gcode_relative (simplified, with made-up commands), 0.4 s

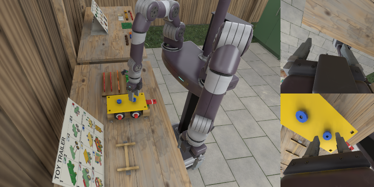R 366 -62 914, 4 4 -100, -83 -56 -5, 50. L 319 413 982, 0 0 -100, 1 -100 0, 94. Base. Camera 673 668 1693, -31 -65 -69, -91 41 3

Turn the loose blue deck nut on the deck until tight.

T1 G91 G1 X-0.1 Y-0.1 Z-11.8 A-2.0 B2.0 C24.2 S49.6
T2 G91 G1 X0.0 Y0.0 Z0.0 A0.0 B0.0 C0.0 S94.0
